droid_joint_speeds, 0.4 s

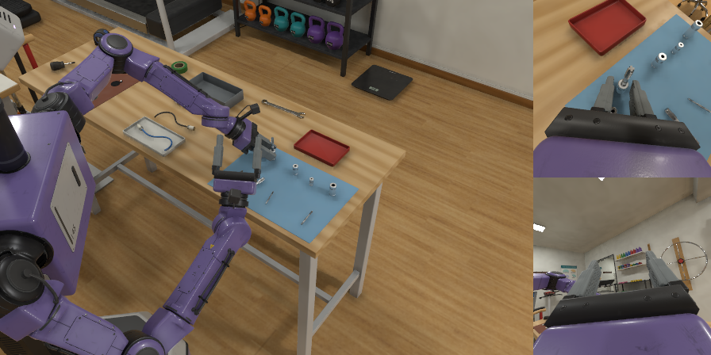R joints 36 13 128 92 15 -39 52, 503 116 282, 19 72 66, 97 -25 0, 80. L joints 105 73 50 107 32 30 54, 600 354 29, 74 -11 -66, -14 -99 1, 30. Torso joints 692. Camera 490 -774 1030, 6 71 -70, 99 -11 -3

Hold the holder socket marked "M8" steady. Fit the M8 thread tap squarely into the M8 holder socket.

[0.00, 0.00, 0.00, 0.00, 0.00, 0.00, 0.00, 0.15, 0.20, 0.29, -0.06, 0.28, 0.07, 0.16, -0.29, 0.53, 0.000]
